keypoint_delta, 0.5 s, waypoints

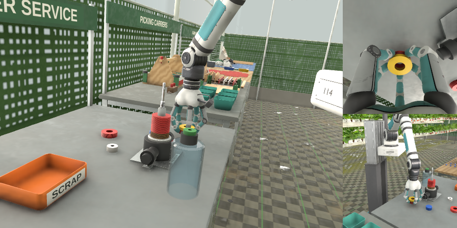R 85 311 946, 1 100 0, -95 1 31, 49, tips 0 -32 146, 31 -10 147, 19 27 146, -19 27 147, -31 -10 146. Base. Camera 353, 2 27 96, 100 -9 0

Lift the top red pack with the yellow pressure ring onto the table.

R500524499486501507514500498t500511495i483506492m491487493r510484492l515507493
